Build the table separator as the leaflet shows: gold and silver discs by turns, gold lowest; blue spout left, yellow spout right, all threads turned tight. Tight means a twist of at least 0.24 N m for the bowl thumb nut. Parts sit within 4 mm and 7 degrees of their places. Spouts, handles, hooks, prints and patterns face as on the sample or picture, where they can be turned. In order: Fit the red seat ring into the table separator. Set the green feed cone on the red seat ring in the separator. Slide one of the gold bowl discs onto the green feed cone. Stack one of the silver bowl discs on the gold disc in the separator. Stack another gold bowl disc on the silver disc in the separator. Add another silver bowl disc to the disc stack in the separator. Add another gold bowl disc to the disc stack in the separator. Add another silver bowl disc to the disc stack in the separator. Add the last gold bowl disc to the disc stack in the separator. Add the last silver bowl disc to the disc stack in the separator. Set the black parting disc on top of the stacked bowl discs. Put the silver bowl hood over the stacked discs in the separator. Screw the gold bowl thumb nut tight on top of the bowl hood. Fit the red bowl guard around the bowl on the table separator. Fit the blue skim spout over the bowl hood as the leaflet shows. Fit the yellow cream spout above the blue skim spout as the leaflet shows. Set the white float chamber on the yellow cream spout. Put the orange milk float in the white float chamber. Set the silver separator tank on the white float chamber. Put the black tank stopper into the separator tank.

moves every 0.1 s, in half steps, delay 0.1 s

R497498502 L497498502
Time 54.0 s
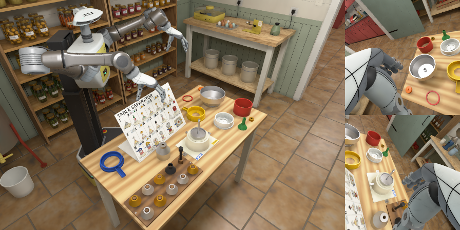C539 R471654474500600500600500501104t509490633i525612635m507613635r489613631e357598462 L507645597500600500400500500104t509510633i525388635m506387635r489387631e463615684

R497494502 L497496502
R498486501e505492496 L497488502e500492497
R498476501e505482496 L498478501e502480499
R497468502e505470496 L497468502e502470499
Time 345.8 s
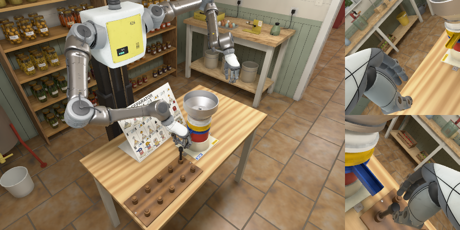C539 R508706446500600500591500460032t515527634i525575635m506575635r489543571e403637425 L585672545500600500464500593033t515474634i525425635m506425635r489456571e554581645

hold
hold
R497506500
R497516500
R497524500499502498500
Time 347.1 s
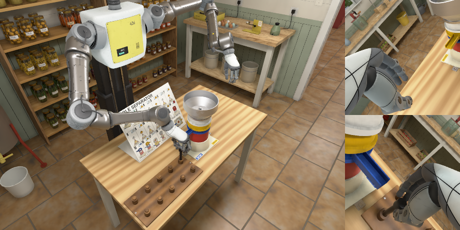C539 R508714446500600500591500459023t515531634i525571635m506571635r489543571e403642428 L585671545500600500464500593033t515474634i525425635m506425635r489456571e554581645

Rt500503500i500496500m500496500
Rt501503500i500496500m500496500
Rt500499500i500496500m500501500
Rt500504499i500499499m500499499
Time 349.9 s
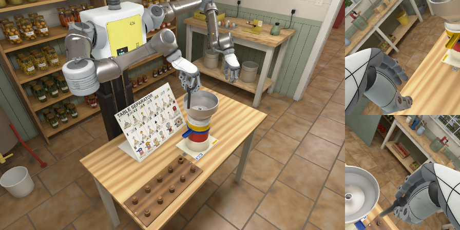C539 R520629462500600500591500459015t516535634i526566635m507566635r489546560e428590420 L585671545500600500464500593033t515474634i525425635m506425635r489456571e554581645

R555512579t501520493
R550530573502498499500t501520493
R535548556t501520493
R523562538t501520493
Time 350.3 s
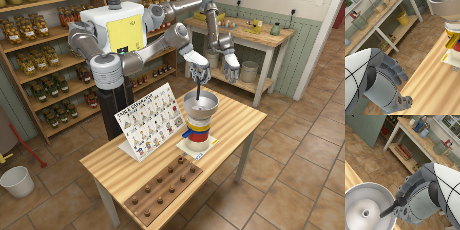C539 R532634479500600500591500459015t516535634i526566635m507567635r489546560e444595429 L585671545500600500464500593033t515474634i525425635m506425635r489456571e554581645

R508552519t501520493e518532514
R499534506t501520493
R496514501t501520493
Rt501520493
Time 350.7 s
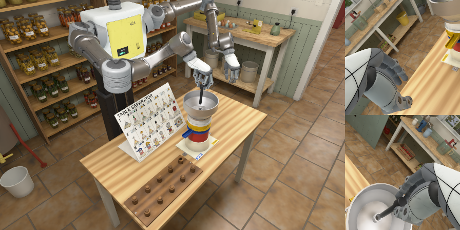C539 R535644482500600500591500459015t516535634i526566635m507567635r489546560e446599430 L585671545500600500464500593033t515474634i525425635m506425635r489456571e554581645

Rt501520493
Rt501520493
Rt501520493
R497498500t501520493
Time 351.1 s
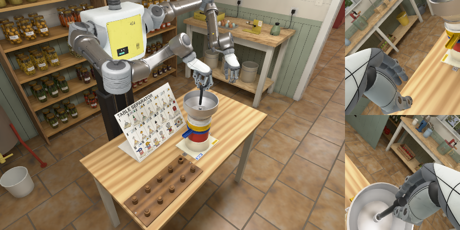C539 R535644483500600500591500460015t516535634i526566635m507567635r489546560e446600430 L585671545500600500464500593033t515474634i525425635m506425635r489456571e554581645

R496498498t501520493
Rt501520493
Rt501520493
Rt501520493
Rt501520493
Rt501520493
R496500501t501520493
R496504501499500498500t501520493
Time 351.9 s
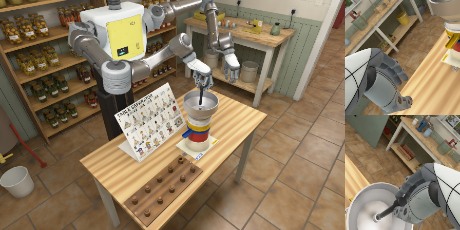C539 R535644482500600500591500459015t516535634i526566635m507567635r489546560e446600430 L585671545500600500464500593033t515474634i525425635m506425635r489456571e554581645

R494508502498500497500t501520493
R494510502t501520493
R494510502499502498500t501520493
R496510501t501520493
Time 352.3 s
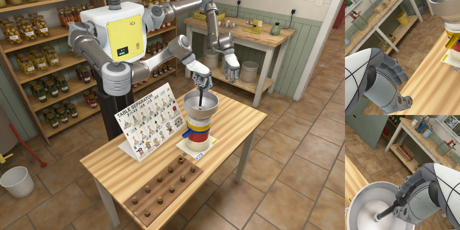C539 R534646483502600499591498459015t516535634i526566635m507567635r489546560e446602430 L585671545500600500464500593033t515474634i525425635m506425635r489456571e554581645

R496510501499500498500t501520493
R496510501t500520493
R496508501t500519493
R497510500t500519493
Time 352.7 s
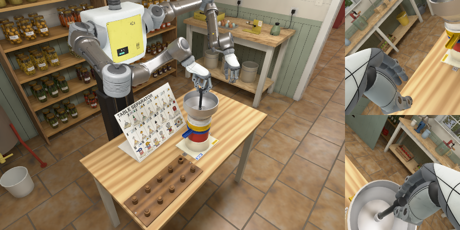C539 R534649483502600498591497459015t516535634i526566635m507567635r489546560e445604431 L585671545500600500464500593033t515474634i525425635m506425635r489456571e554581645

R497510500t500519493
R496508501t500519493
R496506501t500519493
Rt500519493
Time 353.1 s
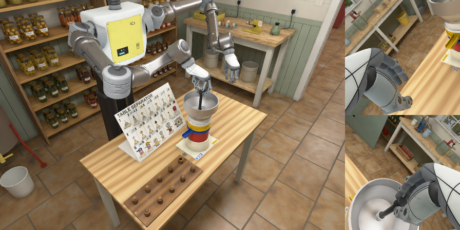C539 R534651483502600499591497459015t516535633i526566635m507567635r489546560e445605431 L585671545500600500464500593033t515474634i525425635m506425635r489456571e554581645

R497500500t500519493
Rt500519493
Rt500519494
Rt501523492i498488496m499487495
R497502500t501526490i498486495m499486494
R497506500t502528489i498485494m499485493
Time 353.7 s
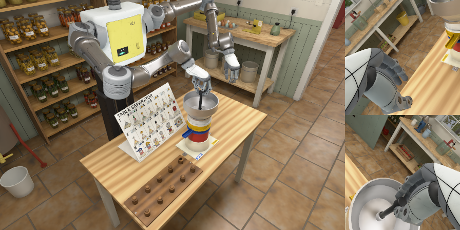C539 R534651483502600498591497459014t516535634i526565635m506566635r489546560e445606431 L585671545500600500464500593033t515474634i525425635m506425635r489456571e554581645

R497510500t502528489i497486495
R496514498t501528489
R496516498t501528489
R497518500t501528489 L497498500
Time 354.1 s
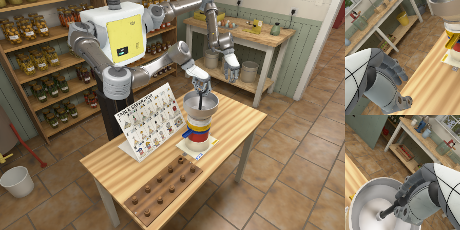C539 R534653483503600498591497459014t516535633i525565635m505566634r489546560e445607431 L585671545500600500464500593033t515474634i525425635m506425635r489456571e554581645

R497518500t501528489
R497516500t501528489
R496516501t501528489
R496518501t501528489
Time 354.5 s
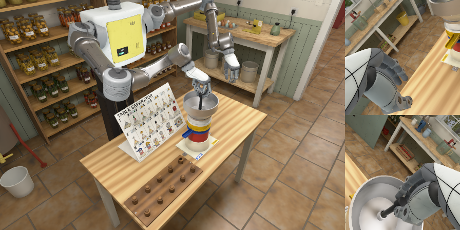C539 R535655482503600498591497459014t516535633i525565635m505566634r489546560e445608431 L585671545500600500464500593033t515474634i525425635m506425635r489456571e554581645

R496516501t501528489
Rt501528489
Rt500528489
Rt500528489
